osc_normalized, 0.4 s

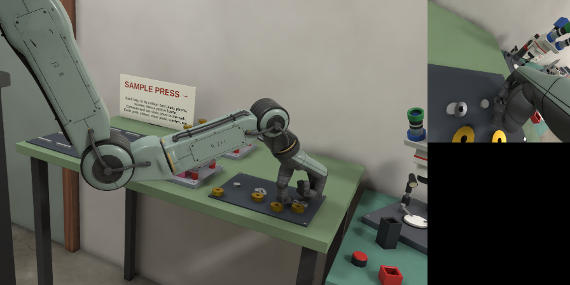R 438 -490 -1, 1 -1 -100, 68 -74 1, 7, tips 22 36 129, 24 72 131, 8 52 81, -13 49 73. Camera -491 -542 431, 91 27 -31, 31 -95 8

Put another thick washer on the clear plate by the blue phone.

[-0.001, 0.000, 0.091, 0.000, 0.000, 0.000, 1.00, 0.000, 0.000, 0.000, 0.000, 0.000, 0.000, 0.000, 0.006, -0.005, 0.000, 0.001, -0.010]
